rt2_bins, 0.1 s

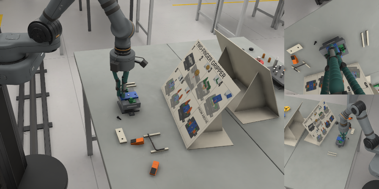R 528 -42 78, 0 0 -100, -57 82 0, 8. Base. Camera 571 -1046 777, 4 82 -57, 100 -1 6

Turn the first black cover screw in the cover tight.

0 128 128 128 128 127 137 254 128 128 128
